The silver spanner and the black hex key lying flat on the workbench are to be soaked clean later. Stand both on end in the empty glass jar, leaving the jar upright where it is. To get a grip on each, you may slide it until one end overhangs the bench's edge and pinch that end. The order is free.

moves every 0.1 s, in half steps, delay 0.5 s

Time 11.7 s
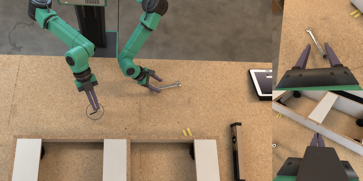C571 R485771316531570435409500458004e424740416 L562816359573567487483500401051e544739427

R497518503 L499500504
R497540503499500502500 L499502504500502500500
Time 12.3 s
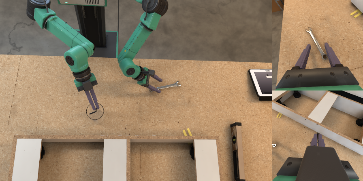C571 R484772316530570435409500458004e422740416 L562816359573567487483500401051e544740427

R496562505 L499504504
R498552506 L499502504
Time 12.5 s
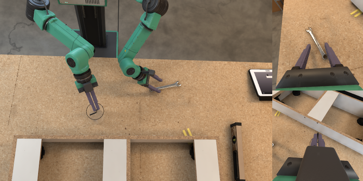C571 R484778316530570435409499458004e421741415 L562817359573567487482500402051e544740427

R499538504 L499502502
R499528504 L499502504500502500500
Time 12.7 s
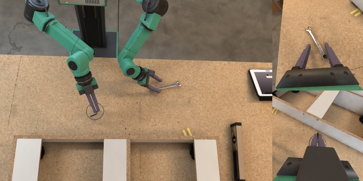C571 R484786316530570435409499458004e419743414 L562818359573567487482500402051e544740426

R497518501 L499502504
R496508501
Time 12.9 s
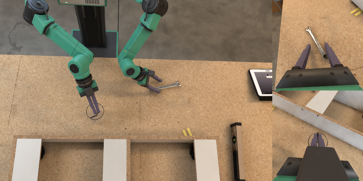C571 R484793316530570435409499458004e418745413 L562819359573567486481500402051e544740426

R496502499 L497500501
R496502499 L497500501
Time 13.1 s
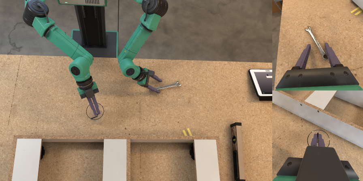C571 R484797316530570435409499458004e418747413 L562819359573567486481500402051e544740426

hold
hold
